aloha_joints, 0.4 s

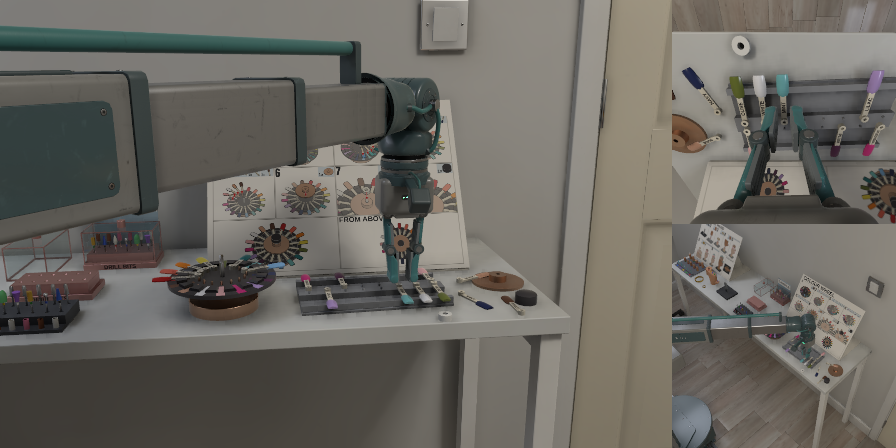R joints 40 90 161 144 0 -90 138, 638 -489 47, 0 0 -100, -4 100 0, 13. Torso joints 585. Base. Camera -156 -327 323, 96 -9 -25, -9 -100 -1
[0.695, 1.571, 0.161, 0.144, 0.004, -1.571, 2.403, 0.14, 0.585, 0.000, 0.000, 0.000]

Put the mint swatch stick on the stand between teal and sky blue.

[0.695, 1.547, 0.161, 0.144, 0.004, -1.548, 2.401, 0.14, 0.585, 0.000, 0.000, 0.000]
